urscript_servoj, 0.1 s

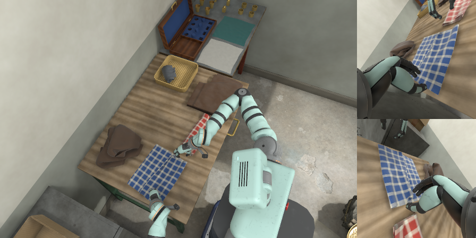R joints 72 71 -64 133 69 -72 76, 460 -129 890, 5 2 -100, 85 52 6, 30, tips 13 18 104, 18 61 105, 3 61 105. L joints 58 63 -46 127 76 -78 59, 477 125 890, 5 -3 -100, -79 60 -6, 29, tips 13 -18 104, 18 -60 105, 4 -60 105. Torso joints 186. Base. Camera 196 309 2148, 26 -43 -86, -89 -45 -5
servoj([1.2545, 1.2314, -1.1137, 2.3213, 1.2083, -1.2495, 1.3279]) # right
rq_move(160) # right
set_thumb([0.013, 0.018, 0.104]) # right
set_index([0.018, 0.061, 0.105]) # right
set_middle([0.003, 0.061, 0.105]) # right
servoj([1.0169, 1.0953, -0.7972, 2.2223, 1.3275, -1.3536, 1.0369]) # left
rq_move(164) # left
set_thumb([0.013, -0.018, 0.104]) # left
set_index([0.018, -0.060, 0.105]) # left
set_middle([0.004, -0.060, 0.105]) # left
set_torso([0.186])
set_base([0.000, 0.000, 0.0000])

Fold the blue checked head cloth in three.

servoj([1.2566, 1.1851, -1.1337, 2.3345, 1.1775, -1.3720, 1.5098]) # right
rq_move(157) # right
servoj([1.0273, 1.0663, -0.8277, 2.2384, 1.2772, -1.4400, 1.1997]) # left
rq_move(163) # left
set_index([0.018, -0.059, 0.105]) # left
set_base([0.000, 0.000, 0.0001])
